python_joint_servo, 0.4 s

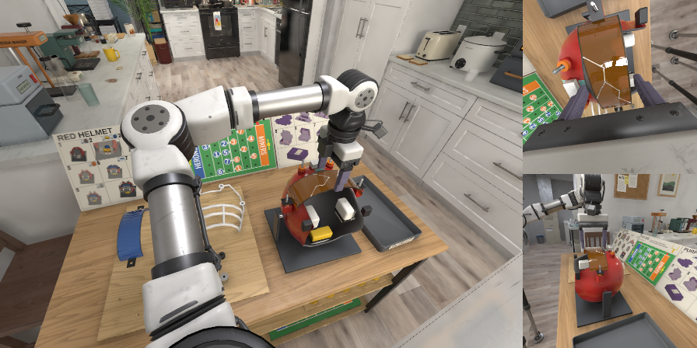R joints -3 109 84 102 70 92 -1, 549 -379 305, 0 0 -100, -99 16 0, 80. Torso joints 685. Base. Head -25 43. Camera 245 -35 702, 66 -31 -68, -43 -90 0
arm.servo_j([-0.048, 1.901, 1.465, 1.777, 1.229, 1.602, -0.017])
arm.gripper.move(0.080)
torso.move(0.685)
base.move(0.000, 0.000, 0.000)
head.move(-0.443, 0.751)

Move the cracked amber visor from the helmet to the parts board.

arm.servo_j([-0.048, 1.888, 1.481, 1.789, 1.245, 1.587, -0.022])
head.move(-0.446, 0.750)
